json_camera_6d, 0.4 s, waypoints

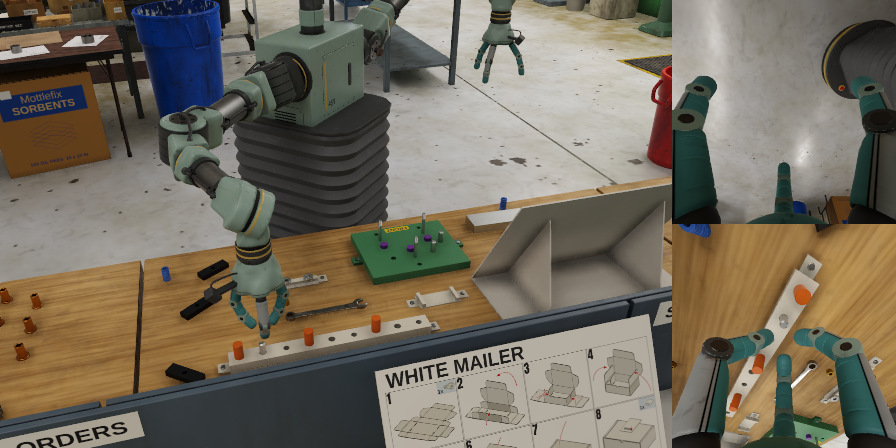R -132 180 1062, 3 85 52, -23 -50 83, 27, tips 0 -21 147, 18 11 147, -18 11 147. L 492 -473 1821, 3 85 52, -52 45 -72, 142, tips 0 82 147, 71 -41 147, -71 -41 147. Base. Camera 788, -3 -86 -52
{"right": {"position": [-0.132, 0.180, 1.062], "rotation": [-0.973, 0.145, -0.180, -0.230, -0.504, 0.833], "gripper": 0.027, "thumb": [0.000, -0.021, 0.147], "index": [0.018, 0.011, 0.147], "middle": [-0.018, 0.011, 0.147]}, "left": {"position": [0.492, -0.473, 1.821], "rotation": [0.851, 0.251, -0.461, -0.524, 0.454, -0.720], "gripper": 0.142, "thumb": [0.000, 0.082, 0.147], "index": [0.071, -0.041, 0.147], "middle": [-0.071, -0.041, 0.147]}, "base": [0.000, 0.000, 0.000]}

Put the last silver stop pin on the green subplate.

{"right": {"position": [-0.138, 0.198, 1.066], "rotation": [-0.970, 0.148, -0.195, -0.244, -0.501, 0.831], "gripper": 0.026, "thumb": [0.000, -0.021, 0.147], "index": [0.019, 0.011, 0.146], "middle": [-0.019, 0.011, 0.146]}, "left": {"position": [0.492, -0.473, 1.821], "rotation": [0.851, 0.250, -0.462, -0.524, 0.454, -0.721], "gripper": 0.142, "thumb": [0.000, 0.082, 0.147], "index": [0.071, -0.041, 0.147], "middle": [-0.071, -0.041, 0.147]}, "base": [0.000, 0.000, 0.000]}
